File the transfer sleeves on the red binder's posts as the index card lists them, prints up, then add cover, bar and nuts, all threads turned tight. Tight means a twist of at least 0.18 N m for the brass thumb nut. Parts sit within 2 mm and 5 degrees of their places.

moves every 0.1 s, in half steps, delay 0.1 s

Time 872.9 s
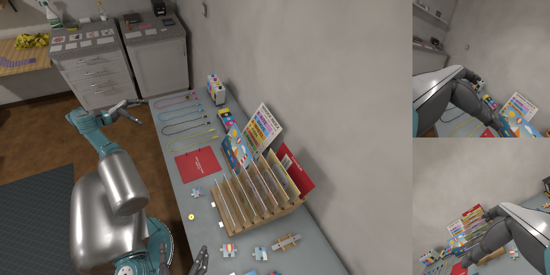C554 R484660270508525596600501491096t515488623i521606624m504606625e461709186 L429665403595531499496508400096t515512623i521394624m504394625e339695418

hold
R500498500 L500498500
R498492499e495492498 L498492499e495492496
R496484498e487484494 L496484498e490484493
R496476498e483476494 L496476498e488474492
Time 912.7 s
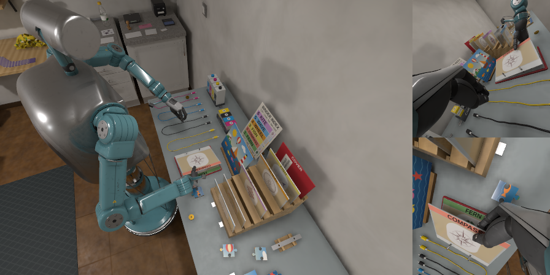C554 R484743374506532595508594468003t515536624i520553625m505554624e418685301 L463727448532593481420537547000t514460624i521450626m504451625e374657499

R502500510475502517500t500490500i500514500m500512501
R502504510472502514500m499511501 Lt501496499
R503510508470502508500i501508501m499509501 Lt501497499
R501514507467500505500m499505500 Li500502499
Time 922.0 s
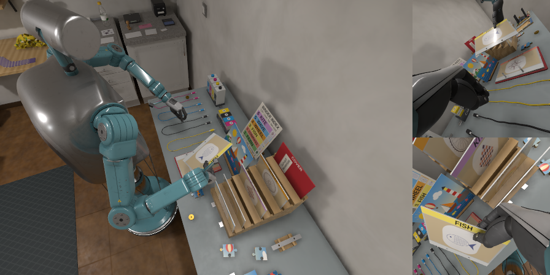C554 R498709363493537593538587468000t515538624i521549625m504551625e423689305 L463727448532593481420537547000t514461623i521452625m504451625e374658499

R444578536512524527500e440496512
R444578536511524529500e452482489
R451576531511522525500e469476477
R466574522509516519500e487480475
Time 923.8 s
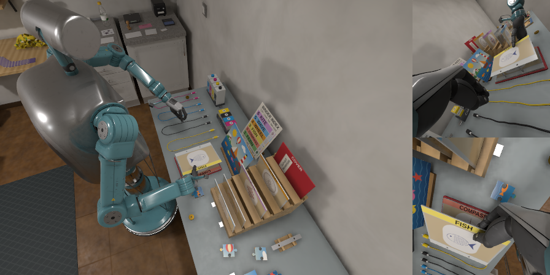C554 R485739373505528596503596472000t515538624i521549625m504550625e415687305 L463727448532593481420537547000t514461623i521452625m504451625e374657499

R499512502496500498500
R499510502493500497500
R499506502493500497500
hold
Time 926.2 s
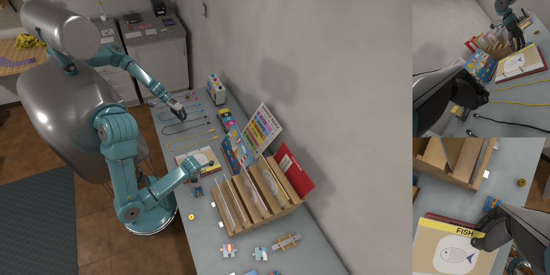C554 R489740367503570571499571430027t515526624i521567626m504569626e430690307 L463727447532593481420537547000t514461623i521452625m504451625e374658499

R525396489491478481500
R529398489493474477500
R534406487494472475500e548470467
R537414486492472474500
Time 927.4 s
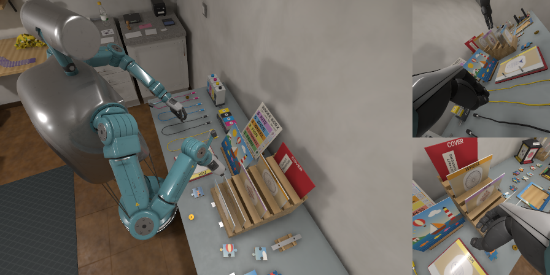C554 R513693356506581559568539439026t515526624i521567626m504568626e451673291 L463727448532593481420537547000t514461623i522452625m504451625e374658499

R557468475492472474500
R558472474492474474500
R560476474493474473500
R562480475493474473500
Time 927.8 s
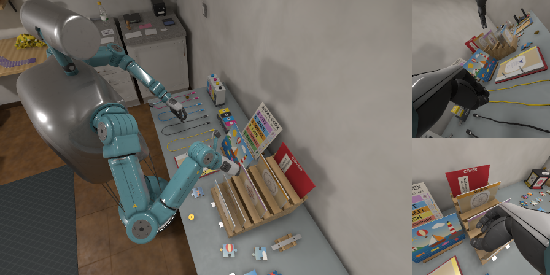C554 R526686351510583555585522453026t515526624i521567626m504568626e451669289 L463727448532593481420537547000t514461623i522452625m504451625e374657499

R564484474492472474500
R565488472492472474500
R565490472492474474500
R565490472493474473500e512484492
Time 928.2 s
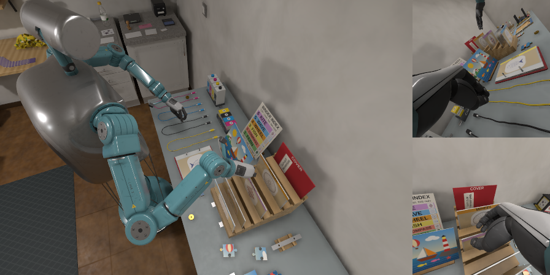C554 R539683345514584553596503470026t515526624i521567626m504568626e452667287 L463727448532593481420537547000t514461623i522452625m504451625e374657499

R565490472493472473500
R565494472492472474500
R565492472492474474500 Li500498500
R567492473492474474500
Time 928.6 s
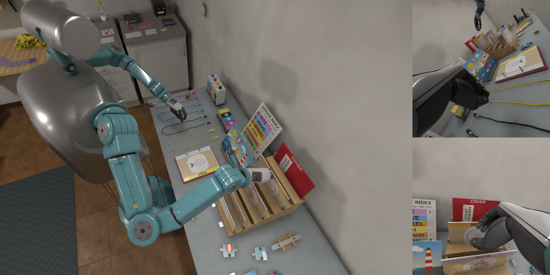C554 R553681339519584551598484491026t515526624i521567626m504568626e457663286 L463727448532593481420537547000t514461623i522452625m504451625e374658499

R566492471492472474500
R563496472492474474500
R553508476493480477500
R538522484495486482500 Li500498500
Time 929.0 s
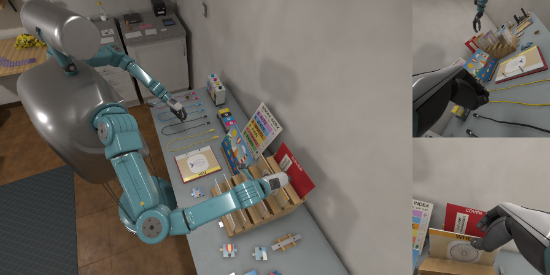C554 R567680333524583551594466510026t515526624i521567626m504568626e465660288 L463727448532593481420537547000t514461623i522452625m504451625e374658499

R519522493498492490500
R505512498
R500504500
hold
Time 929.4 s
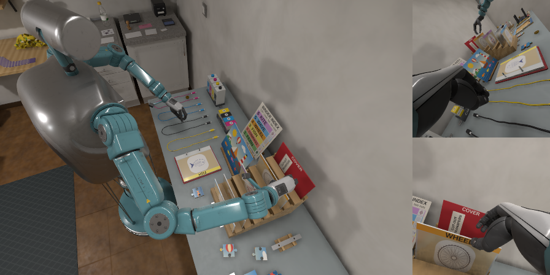C554 R571683332526582551591461515026t515526624i521567626m504568626e466661290 L463727448532593481420537547000t514461623i521452625m504451625e374658499

hold
hold
R498520499499500502500t500504500i500494500m500494500
R497538501
R498544499t500504500i500494500m500494500e498510505
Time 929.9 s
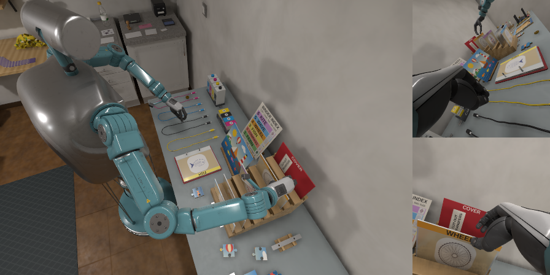C554 R571687332526582551591462515019t515529624i521563626m504563626e466663291 L463727448532593481420537547000t514461623i521452625m504451625e374658499

R500538500t500504500i500494500m500494500e498508505 Li501498500
R498528499t500504500i500494500m500494500e499510506
R500516500t500504500i500493499m500494499 Li500497500
R500508500t499504500i500493499m500494499
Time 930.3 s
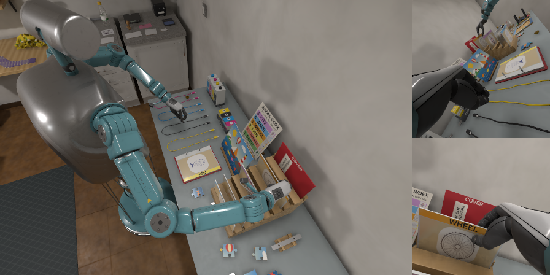C554 R571693332526582551591462515008t516533624i521556626m504556626e466664292 L463727448532593481420537547000t514461623i522452625m504451625e374657499

Rt499504500m500495500
Rt500504500i500497500m500496500
Rt501505498i500498499m500499499 Li501498500
Rt502516494i499490496m500496497 Li501498500
Rt503527488i498483492m500492495
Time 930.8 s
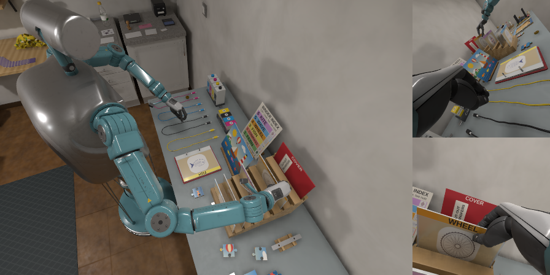C554 R570694332526582551591462515000t515538624i521551625m504553625e466665292 L463727448532593481420537547000t513461623i522452625m504451625e374657499

Rt504529486i498481490m501490494
R500490500498498504500i498480490m501490495
R502478501496496509500m501489495
R504462502493492515500
R505452502492490518500
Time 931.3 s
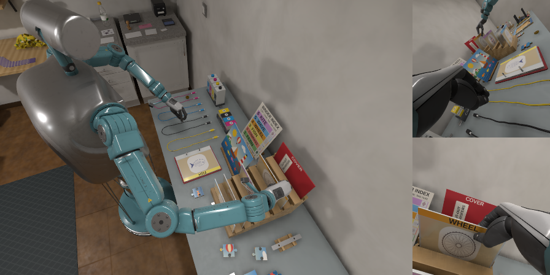C554 R570691332521584549592467518000t515539623i520551625m505552625e469660291 L463727448532593481420537547000t514461623i522452625m504451625e374657499

R502440501493490521500
R496432500494490519500
R484418502493492515500
R472404503496496509500
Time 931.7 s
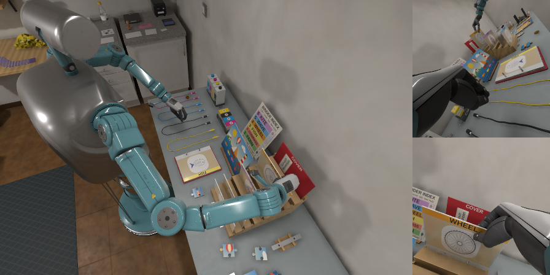C554 R570678332506589546594480526000t515539623i520550625m505551625e475649290 L464727448532593481420537547000t514461623i522452625m504451625e374657499

R461396504499498508500
R451398506500502509500
R444418512504508515500
R438454520507516523500
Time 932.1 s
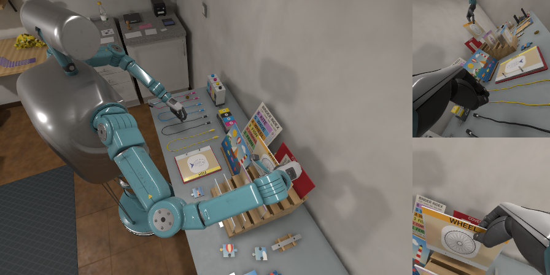C554 R561657333500589545596487526000t515539623i520550625m505551625e473646288 L463727448532593481420537547000t514461623i522452625m504451625e374657499

R438492525510520526500e477512487
R443522525514522528500
R447538524513524530500
R448542527513526530500
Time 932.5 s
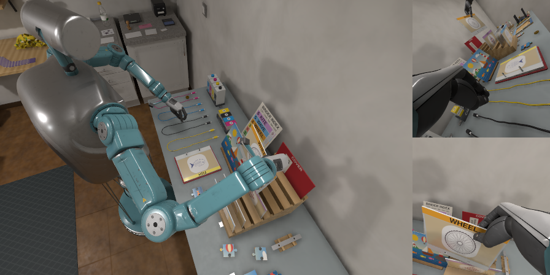C554 R548657338491584553599504511000t515539623i520550625m505551625e468650286 L463727448532593481420537547000t514461623i522452625m504451625e374658499

R448542527514526528500 Li500498500
R449544525514524528500
R449544525514524528500
R449544525513524530500
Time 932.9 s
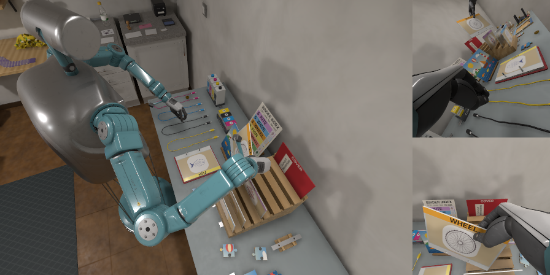C554 R537666344485577562597524494000t515539623i520550625m505551625e461656285 L463727448532593481420537547000t513461623i521452625m504451625e374658499

R447544524511524529500e468518494
R446544526512524527500e466516493
R446544526514526528500
R449546525514526528500
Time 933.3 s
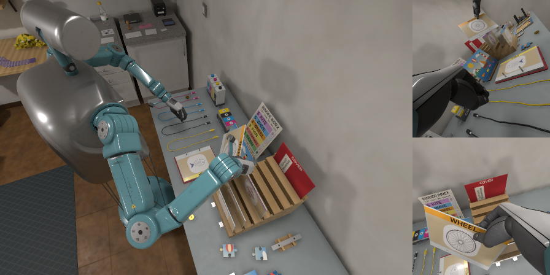C554 R526675350483568572588543480000t515539623i520550625m505551624e454661284 L463727448532593481420537547000t513461623i521452625m504451625e374658499

R449550525513524530500
R447554524511524529500
R446556526512524527500
R446556526512524527500
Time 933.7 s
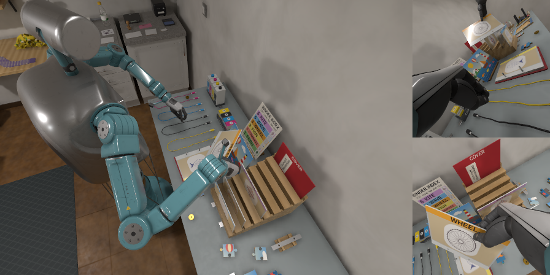C554 R515685356484557581572562470000t515538623i520550625m505550624e446666284 L463727448532593481420537547000t513461623i521452625m504451625e374658499

R446560526514524528500
R446564526514526528500
R445568525512526527500t503528486m500492495
R445570525511524529500
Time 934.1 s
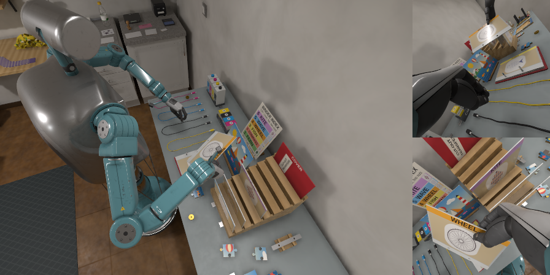C554 R504698362490546588552578465000t515538623i520550625m505550624e435673287 L463727448532593481420537547000t513461623i521452625m504451625e374658499

R446574526512524527500
R446578526512524527500
R445580525512524527500
R445584525511526529500
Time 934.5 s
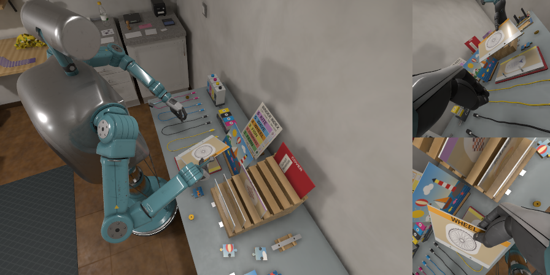C554 R492713368497537593529589465000t515538623i520550625m504550624e423679293 L463727448532593481420537547000t513461623i521452625m504451625e374658499

R453584522511522525500
R467578516508514517500
R481560507505508509500
R495532502
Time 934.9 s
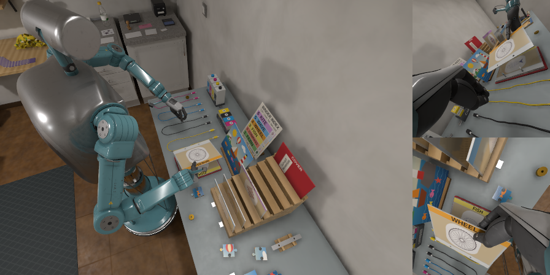C554 R484730372505530595510595469000t515538623i520550625m504550624e414683300 L463727448532593481420537547000t513461623i521452625m504451625e374658499

R500510500
hold
hold
R502518501504502495500t502528487m500493497
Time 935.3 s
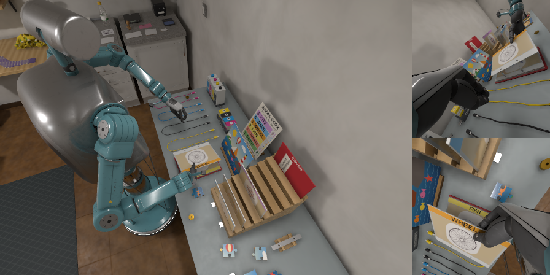C554 R484732372506530595509595469000t515538623i520550625m504550624e414684300 L463727448532593481420537547000t513461623i521452625m504451625e374658499

R502536501510502493500
R501538503511502494500 Li500497500
R501530503509502495500
R499522502
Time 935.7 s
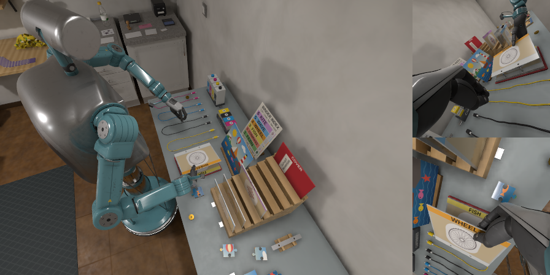C554 R484738373508524597512596475000t515538624i520550625m504550624e412685303 L463727448532593481420537547000t513461623i521452625m504451625e374658499

R500518500
R499512502495500498500
R499508502491502496500
R499504502493502497500
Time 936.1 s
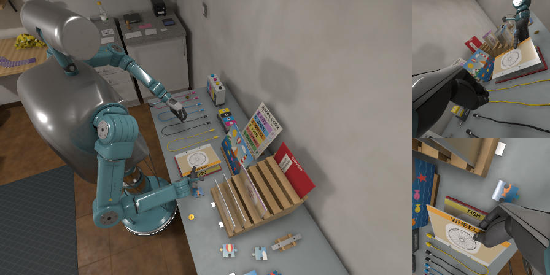C554 R484742373509525596514595474000t515538624i520550625m504550624e412686304 L463727448532593481420537547000t513461623i521452625m504451625e374658499

hold
R500502500
hold
hold
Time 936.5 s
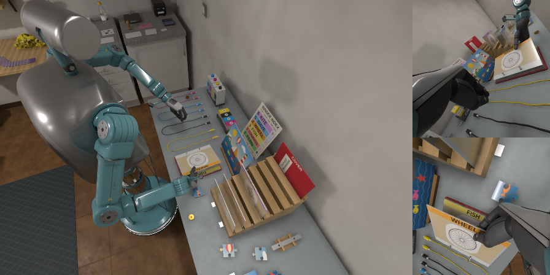C554 R484742373510527596515595471000t515538624i520550625m504550624e411686305 L463727448532593481420537547000t513461623i521452625m504451625e374658499

hold
Rt501515494i500490495m501497498
Rt499500500i500499500m500499500
Rt500499500i500501500m500501500 Lt501498499
R500498500499500502500t500499500i499502500m500502500
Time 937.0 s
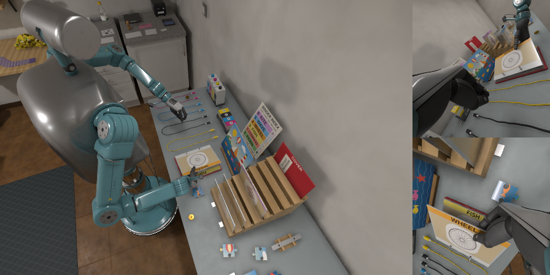C554 R484742373510527596515595472000t514536624i520551625m504551625e411686305 L463727448532593481420537547000t513461623i521452625m504451625e374658499

R501496503492500507500t500499500i500502500m500503500
R502496505485500513500t500498500i500502500m500503500
R502494505481500518500t500492500i500513500m500510500 Lt501497500
R501496507478500521500t500490500i500514500m500513501
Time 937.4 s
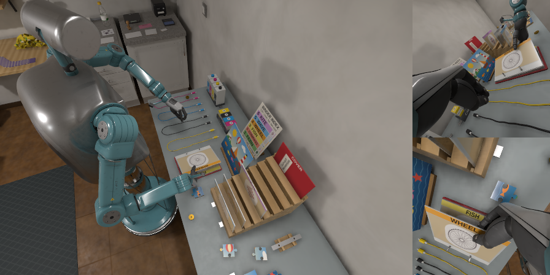C554 R484742374507536593507593463008t514533624i520556625m504556625e415687305 L463727448532593481420537547000t513461623i521452625m504451625e374658499

R501498507475500517500t501493500i501511500m500510500 Li501498500
R501504507472500514500m500508500 Li501498500
R501510507468500508500m501505500
R502516505468500503500
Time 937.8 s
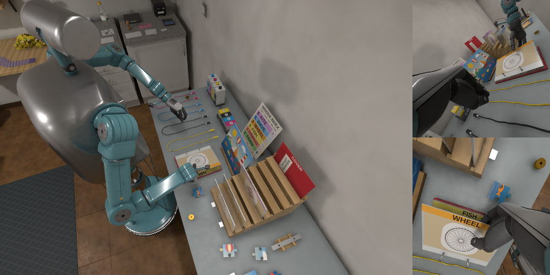C554 R484743375503555584498584445027t515526624i521567625m504569625e423691308 L463727448532593481420537547000t514461624i522452625m504451625e374658499

R506514496471500500500m501500500e531508510
R509510484478500501500m500498500
R515502467487500501500
R520488456491500500500
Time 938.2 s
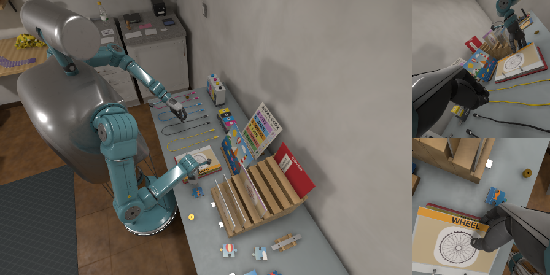C554 R486746371503568574497574432027t515526624i521567625m504568625e428691308 L463727448532593481420537547000t514461624i522452625m504451625e374658499

R519454458492496499500
R519422463492492494500
R524408456491484485500
R530408443492478479500e517454442
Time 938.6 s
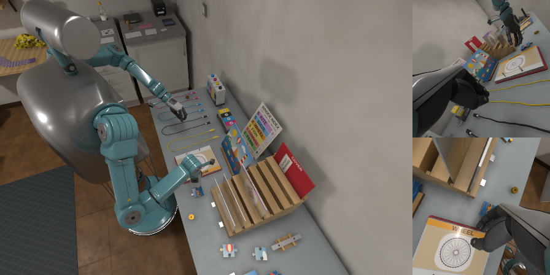C554 R491732362502572569505569428027t515526624i521567625m504568625e432687302 L463727448532593481420537547000t514461624i522452625m504451625e374658499

R533410436492472474500
R534414434492472474500
R535418437492472474500
R534420439492472474500
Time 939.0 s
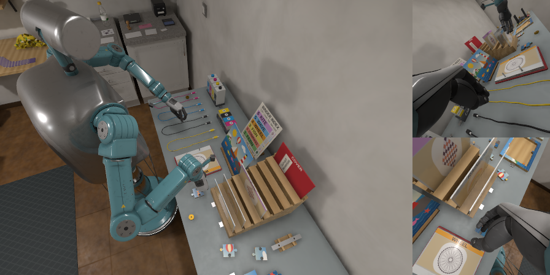C554 R498714348502576565531561427027t515526624i521567625m504568625e433676290 L463727448532593481420537547000t514461624i522452625m504451625e374658499

R533426441492470474500
R530434443493470473500
R530442448491472472500 Li500498500
R529448450491472472500e472494498
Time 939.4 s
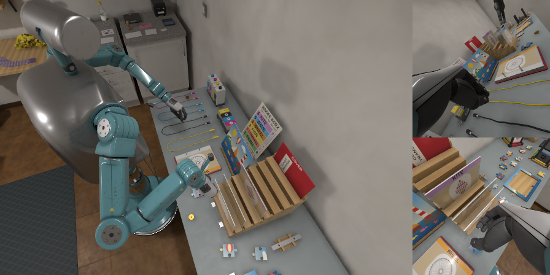C554 R504700336504579561557548434027t515526624i521567625m504568625e429668284 L463727448532593481420537547000t514461624i522452625m504451625e374658499

R528456453492472474500e472502503
R524462456492472474500e473500501
R523468458492472474500e476510509
R522474462493472473500e477518516
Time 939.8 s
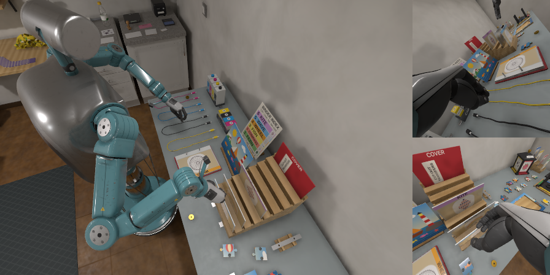C554 R510692326507582557577532445027t515526624i521567625m504568625e423669285 L463727447532593481420537547000t514461624i521452625m504451625e374658499

R522480466491472472500
R520488470490472474500
R519494471492472474500
R518500475493470473500
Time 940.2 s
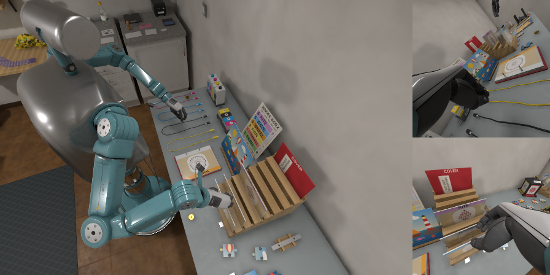C554 R514689320511583554591513461027t515526624i521567625m504568625e419670286 L463727448532593481420537547000t514461624i521452625m504451625e374658499

R516506479491470472500
R514514480490472474500
R512520483492472474500
R512526488493472473500
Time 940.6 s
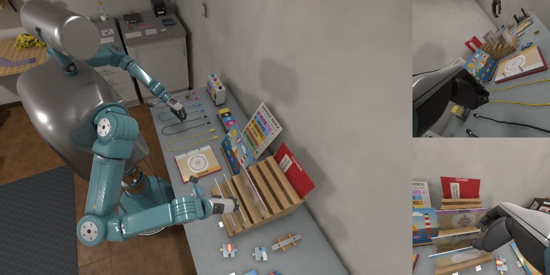C554 R518691315516584552598492481027t515526624i521567625m504568625e416671288 L463727448532593481420537547000t514461624i521452625m504451625e374658499

R511532490493472473500
R510538492490472474500
R510540493490472474500
R509544495490472474500
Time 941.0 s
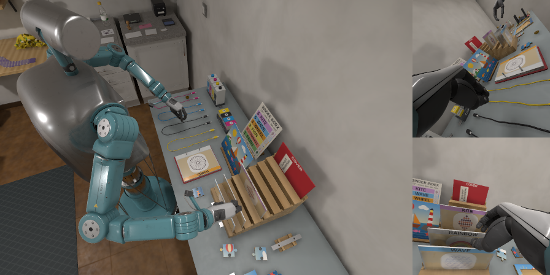C554 R520698313522583551596473502027t515526624i521567625m504568625e415675291 L463727448532593481420537547000t514461624i521452625m504451625e374658499

R508550497492476479500
R505552498496484485500
R502536501497492492500
R500516500
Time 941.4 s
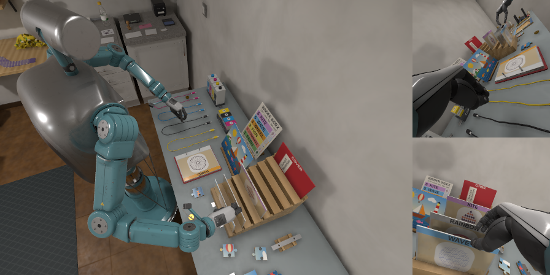C554 R521708313526582551591462515027t515526624i521567625m504568625e418680296 L464727448532593481420537547000t514461624i521452625m504451625e374658499

hold
hold
R500500500
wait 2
R501520503500498500500t500504500i500496500m500495500
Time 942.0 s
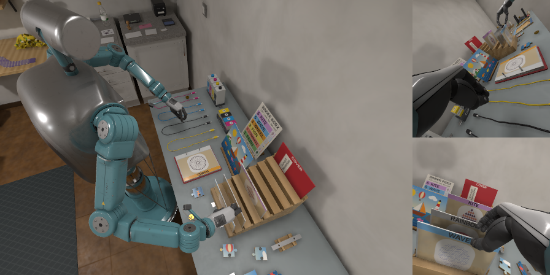C554 R521708313526583550591462515027t515526624i521567625m504568625e418680296 L463727448532593481420537547000t514461624i521452625m504451625e374658499

R501540503
R501546503t500504500i500495500m500495500
R500538500t500504500i500495500m500495500
R500526500i500495500m500495500
